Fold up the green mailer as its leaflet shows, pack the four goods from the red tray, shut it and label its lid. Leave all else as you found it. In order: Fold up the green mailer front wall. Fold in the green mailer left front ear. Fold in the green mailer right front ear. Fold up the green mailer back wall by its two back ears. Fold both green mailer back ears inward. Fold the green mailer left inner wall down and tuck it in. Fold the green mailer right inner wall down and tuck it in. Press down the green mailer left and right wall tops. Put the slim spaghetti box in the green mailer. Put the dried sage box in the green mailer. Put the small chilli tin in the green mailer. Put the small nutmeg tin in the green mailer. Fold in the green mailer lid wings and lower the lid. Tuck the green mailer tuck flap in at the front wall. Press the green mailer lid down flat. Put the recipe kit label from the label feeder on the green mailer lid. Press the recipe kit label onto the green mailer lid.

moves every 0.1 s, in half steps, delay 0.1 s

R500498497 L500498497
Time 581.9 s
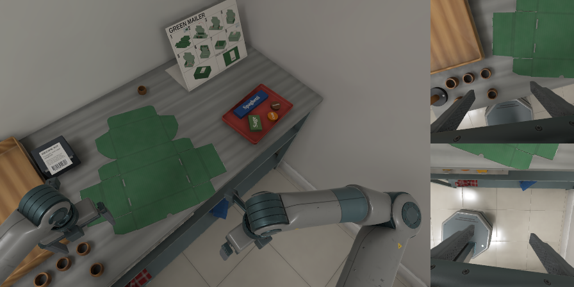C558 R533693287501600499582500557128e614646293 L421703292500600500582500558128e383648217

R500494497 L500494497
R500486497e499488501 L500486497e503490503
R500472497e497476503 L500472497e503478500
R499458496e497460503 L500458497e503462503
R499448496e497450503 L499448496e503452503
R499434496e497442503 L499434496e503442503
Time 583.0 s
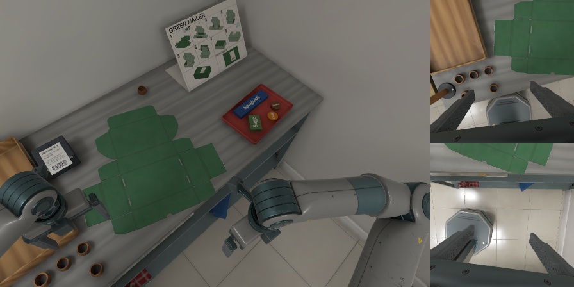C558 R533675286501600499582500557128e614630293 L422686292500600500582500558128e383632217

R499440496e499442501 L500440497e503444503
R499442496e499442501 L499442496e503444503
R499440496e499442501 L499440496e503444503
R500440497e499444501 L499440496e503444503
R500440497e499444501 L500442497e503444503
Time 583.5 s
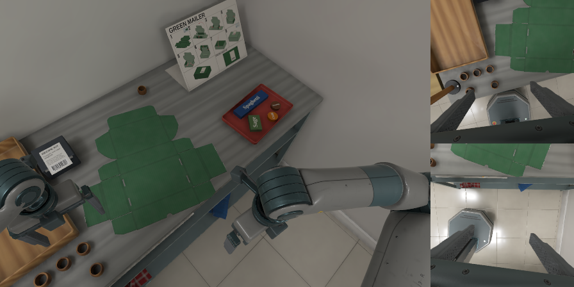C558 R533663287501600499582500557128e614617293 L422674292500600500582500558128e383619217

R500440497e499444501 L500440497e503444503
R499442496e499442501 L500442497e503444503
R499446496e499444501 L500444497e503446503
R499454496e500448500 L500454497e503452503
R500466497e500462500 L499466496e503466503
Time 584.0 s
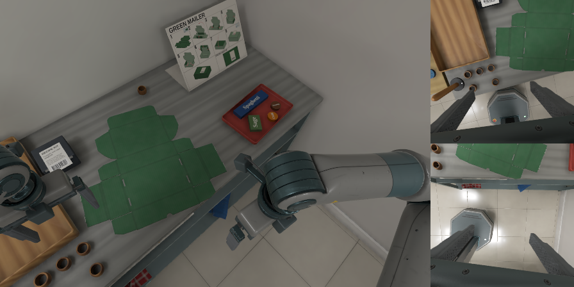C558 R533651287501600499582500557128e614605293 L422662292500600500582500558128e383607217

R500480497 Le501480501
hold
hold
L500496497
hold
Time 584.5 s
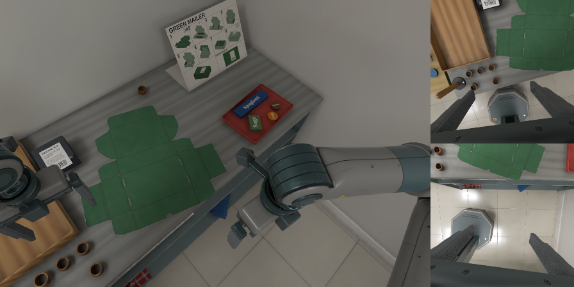C558 R533647287501600499582500557128e614600293 L421658292500600500582500558128e383602217

hold
R452522489495502497460 L508524466501528501460
R405548480489504494460 L518552436501554501460
R364568474486504491460 L522574411501574501463
R351574472484504491500 L521580406501580501500
R351574472484504491500e332514567 L525580402500582503500
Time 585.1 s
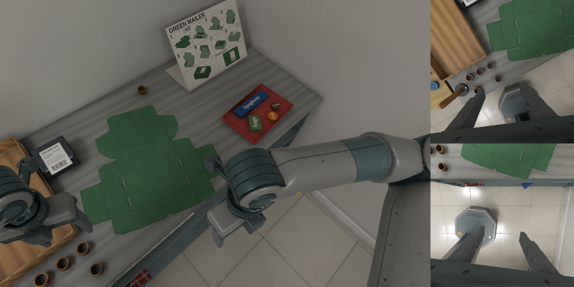C558 R518655284505600493583500556080e600599301 L424667282499600501595501531080e378607213

R356576471484506491500 L530580401500584503500
R359574471485506492500 L532580401500584503500
R357574469483506493500 L531580403500582503500e472548463
R354576472483506493500 L527580404500582503500e472542463
R353576473485504492500e338552508 L527580404500582503500
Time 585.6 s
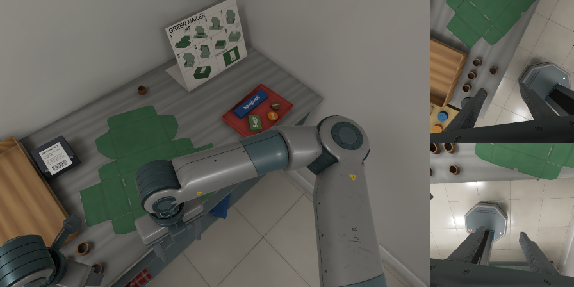C558 R487671278512597480585500552080e565604312 L431684263497600503595504470080e370618204

R354578472485504492500e339554497 L527582404500582503500
R354574472485504492500 L528580405500582503500
R356576473485506492500 L529582404499582501500
R357576475485506492500 L528574408499578501500
R357576475486506494500 L519552435500554500500
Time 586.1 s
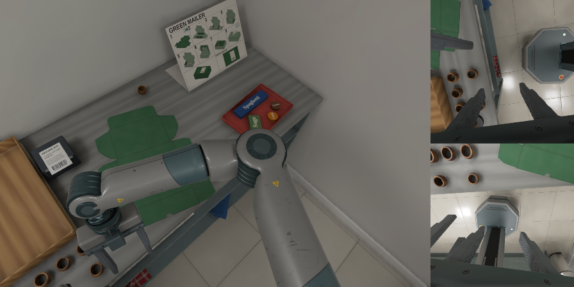C558 R456688273519593468587500550080e530616311 L436702243497600505561506421080e366627197

R357576475486506494500 L511526464500528500500
R361574477486506494500 L505506488
R370572477486506494500
R405552483490504495500
R448528490
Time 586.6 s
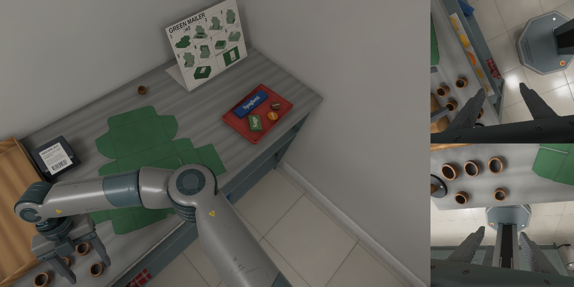C558 R426704268523587457589499546080e498630297 L438707236498600505546506411080e365631194

hold
hold
hold
hold
hold
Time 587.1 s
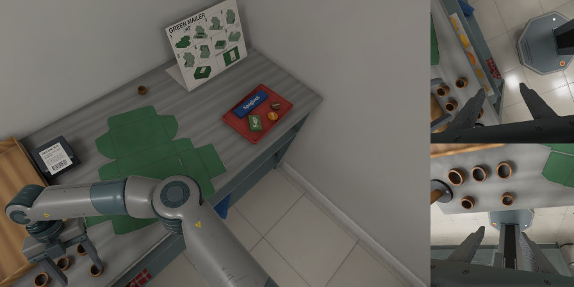C558 R422706267523587456589499546080e491632292 L438707236498600505546506411080e365631195

hold
R501496499
R504494499
hold
hold
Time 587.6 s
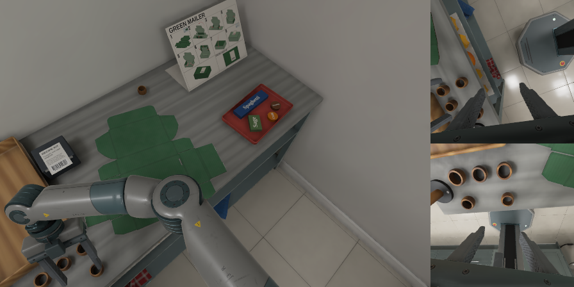C558 R422706267523587456589499546080e491632292 L438707236498600505546506411080e365631194

hold
R501498499
B502497500
B507490499
B513481498
R505500506499500501500 B519472498
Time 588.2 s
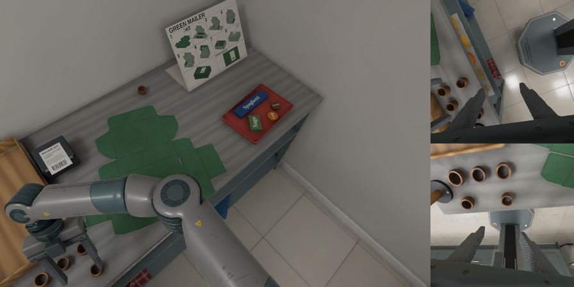C558 R423706268523587456589499546080e492632294 L438707238498600506546506411080e366631197

B524464497
B529458496
B532453496
R503498497 B535448496
B537445495
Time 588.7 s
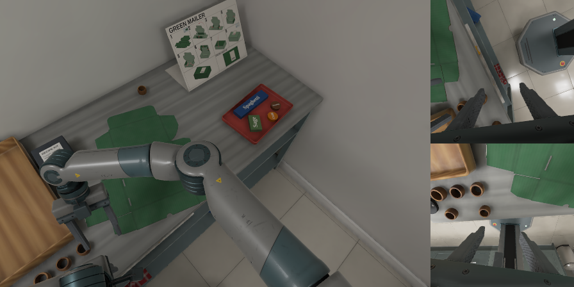C558 R432706290522587456590500545080e502632317 L447707259498600505545506411080e375631221

B538444495
B538444495
B537445495
B535448495
B533452496
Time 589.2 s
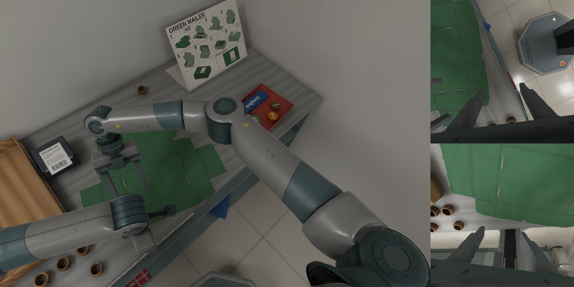C558 R447706325522587455590500543080e518632351 L462707293498600505543506410080e389631257

B530456496
B525463497
B520470498
B515478498
B509487498
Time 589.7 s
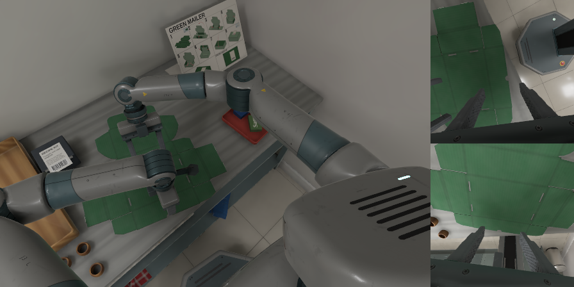C558 R461706354521587455591500542080e530632376 L475707323498600505542506409080e400631284

hold
hold
hold
hold
hold
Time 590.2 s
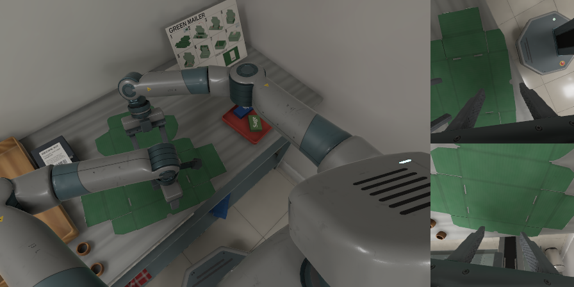C558 R462706357521587455591500541080e532632379 L476707326498600506542506409080e402631288

hold
hold
hold
R503504497 L503504497
R504534499 L503536500
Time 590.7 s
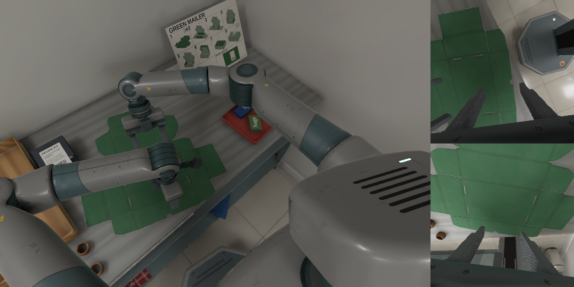C558 R462706357521587455591500541080e532632379 L477707326498600505542506409080e402631288

R506572500 L504574502
R506600500 L506602500
R504608502 L506612500
R506610500 L507612502
R508604500 L506606500
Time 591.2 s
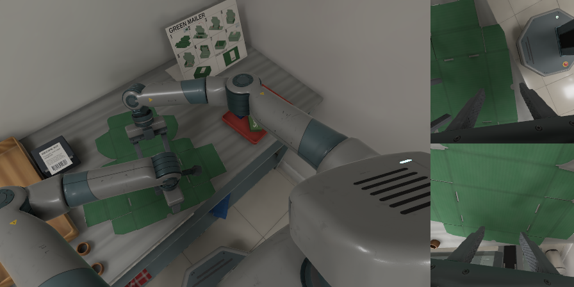C558 R463721358521586454591500541080e531641376 L477722327498600505542505409080e404641286

R507574499 L506574500
L504538499
R503510500
hold
hold
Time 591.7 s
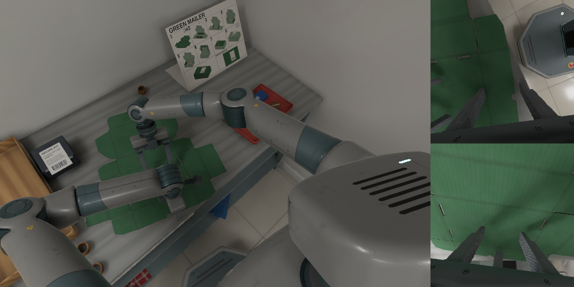C558 R463735358521587455591500541080e529649372 L478736327498600505541506409080e406650285

hold
hold
hold
L503496500
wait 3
R501508499 L501508499
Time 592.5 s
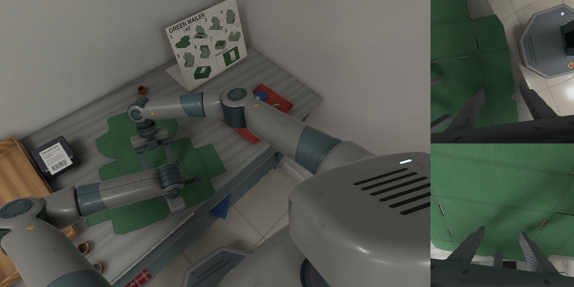C558 R463735358521587455591500541080e529649372 L478736327498600505542506409080e406650285

R501520499 L501516499
R501530499 L501522499
R501530499 L501520501
R503522500499498501500 L501514501
R504516499
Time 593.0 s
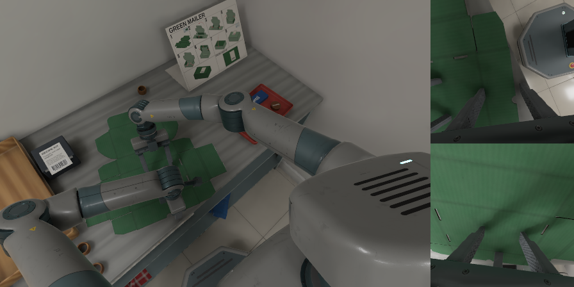C558 R463738358521587455591500541081e527651370 L478740327498600505542506409080e407652285

hold
hold
R504520499 L498502507
R503522497 L494500514501500501500
R506524495 L492500521e502492509
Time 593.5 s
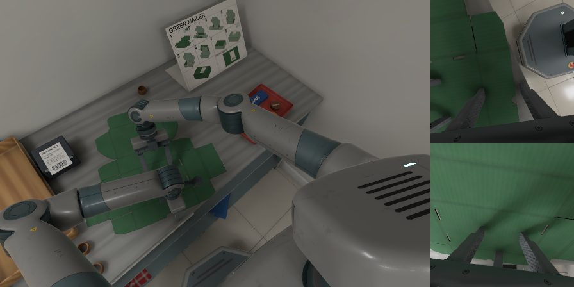C558 R463738358521586454591500541081e526651369 L478740327498600504541505409081e407652285

R508524491 L490500525e501488510
L493500519
hold
hold
hold
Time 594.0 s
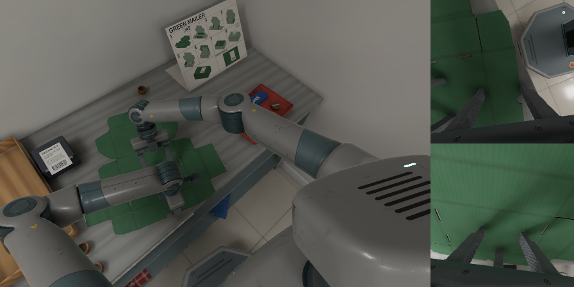C558 R463738358521587455591500541081e527651369 L477740330498600504541504409082e407651286

L497496508
L497494508
L497490508
L497486508
L497480508
L497474511
L493464517
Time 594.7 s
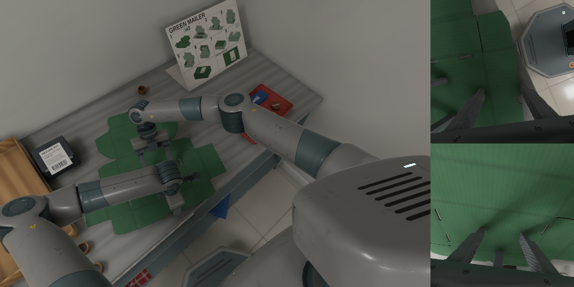C558 R463738358521587455591500541081e527651369 L477738330498600504541504409082e407650286

L492458521
L487452530
L484450539505500503500
L477450550515500508500
L474454558528500513507
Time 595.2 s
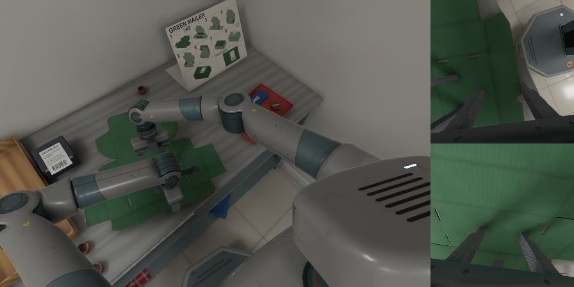C558 R463738358521587455591500541081e527651369 L475730332498600503541504409083e406645288

L471464566540500518500
R506522489 L468478572548500521500
R506520492 L466494576551500524500
R506518492 L464512577554500524500
R505516493 L468534572541500519500
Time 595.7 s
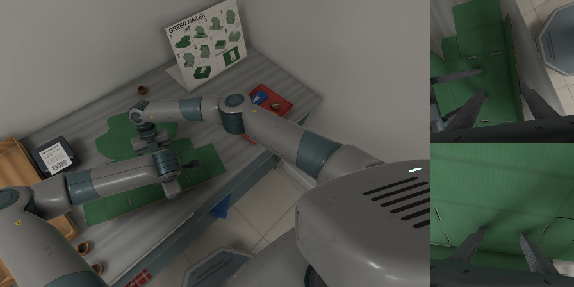C558 R463738358521587456591500541081e527651369 L471720342489597522540525412082e404639288

R504514496 L473556559e510538496
L481570544e511538498
L489574526e513542496
L490552528e510528499
L492544521
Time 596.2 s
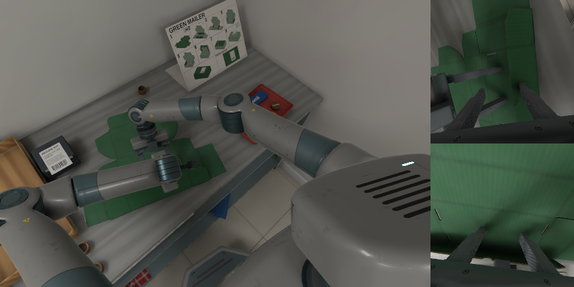C558 R463738358521586454591500541081e527651369 L465726354482591538538542417079e406644289

L492544518
hold
hold
hold
L495532510
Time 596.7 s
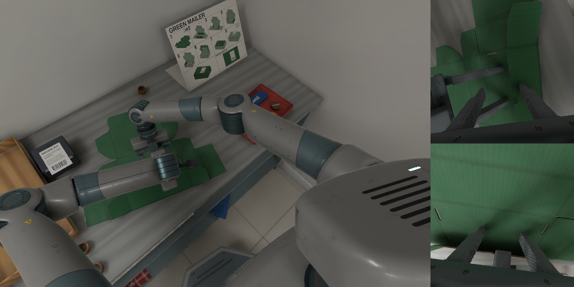C558 R463738358521587455591500542081e526651369 L465729356483591537538540417079e407644289

hold
L497528508
R504514496
hold
hold
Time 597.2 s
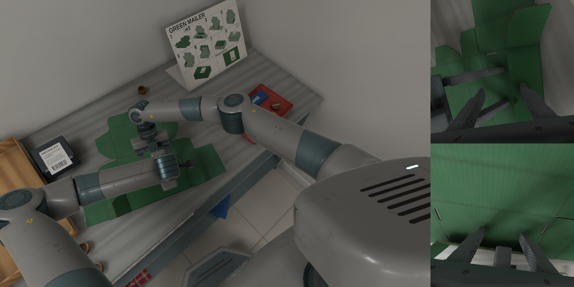C558 R463738358521587455591500542081e526651369 L464730356483591537538541417079e407645289

hold
hold
hold
hold
hold
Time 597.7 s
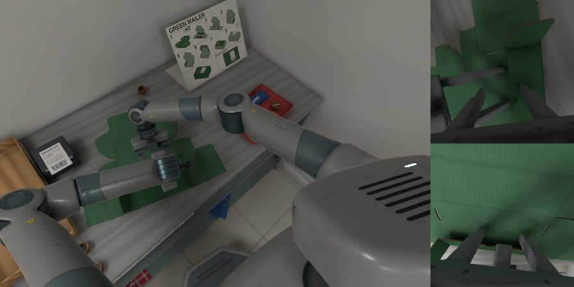C558 R463738358521587455591500542081e526651369 L464731357482591538537542417080e407646289

hold
hold
hold
hold
hold
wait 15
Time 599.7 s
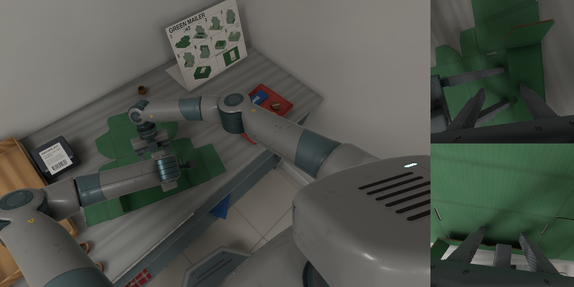C558 R463738358521587455591500542081e527651369 L464731357482591538537542417079e407646289

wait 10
L500510500
L505496493
L508478482503500500500
L515468468492500497500
L521464457478500490500
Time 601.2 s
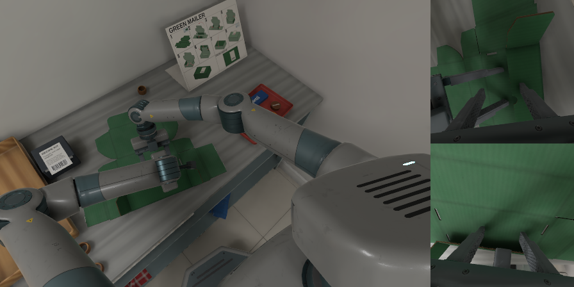C558 R463738358521586454591500542081e527651369 L464730356482591539537543418080e407645289

L526472448468500485500
L529482442466500482500
L531486435470500487500
L532482434477500489500
L530466438481500490500
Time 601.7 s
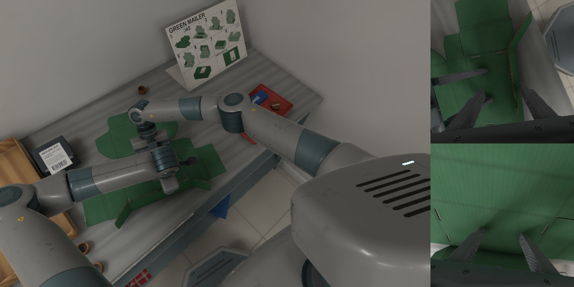C558 R463738358521586454591500542081e527651369 L470724344491598519540521411080e405640289

L524454446483500493500
L516460464488500495500
L508476482
hold
hold
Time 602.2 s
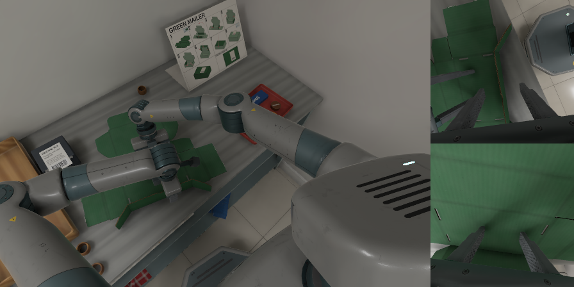C558 R463738358521586454591500542081e527651369 L474717335495599510541511410080e404637289

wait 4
L501502501
hold
hold
hold
L470496476503468497500e474498465
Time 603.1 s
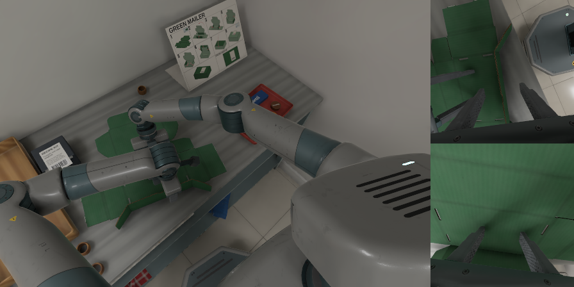C558 R463738358521586454591500542081e527651369 L474717335496599509541510409080e404637289

R504512496501500501500 L440494454503436495500
R506500492511500506500 L416492436503414492500
R511486488521500511500 L413492433505412490500
R523480477529500514500 L412490431505410490500
R534480469532500517500 L412490431505408493500
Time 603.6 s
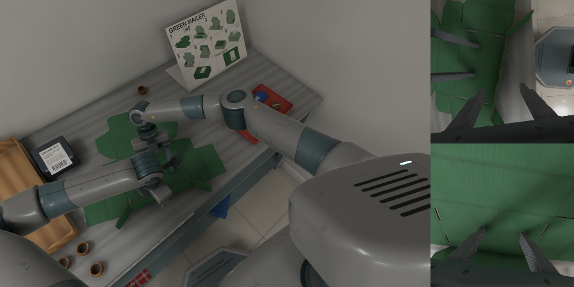C558 R464738358520589459591499542080e530650373 L462716327496599510575510434080e395638274

R543488464533500516500 L412488428503404492500
R546500462533500516500e549468537 L409492428503404492500
R542504460533500516500 L408500430505404490500
R541506458532500517500 L409512431506406492500e476494371
R538504455530500516500 L423540440505418493500
